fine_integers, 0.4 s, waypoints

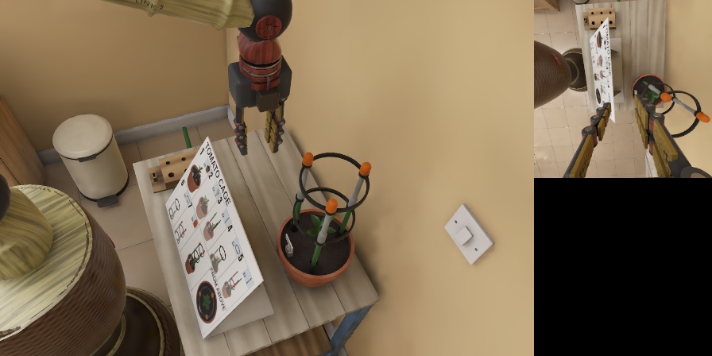R 476 -263 1211, 0 0 -100, 92 -40 0, 44. Base. Camera 104 -633 1838, 42 39 -82, 72 -70 4
47554,-26323,121076,26296,17156,39,4363,0,0,0

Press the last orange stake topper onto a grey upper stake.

done
